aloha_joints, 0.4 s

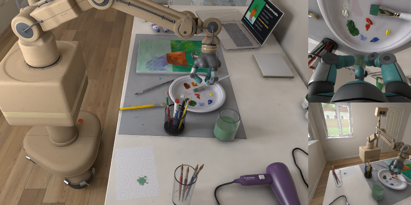R joints 7 65 108 -25 89 -4, 768 -179 115, -3 -42 -91, 100 -5 -1, 24, tips 0 -22 110, 19 11 109, -19 11 109. Torso joints 20. Camera 560 -1014 788, 0 72 -69, 100 2 1
[0.117, 1.139, 1.891, -0.438, 1.553, -0.068, 0.18, 0.000, -0.022, 0.110, 0.019, 0.011, 0.109, -0.019, 0.011, 0.109, 0.020]

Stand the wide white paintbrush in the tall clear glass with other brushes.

[0.117, 1.153, 1.870, -0.151, 1.511, -0.029, 0.18, 0.000, -0.021, 0.110, 0.019, 0.011, 0.109, -0.020, 0.011, 0.109, 0.020]
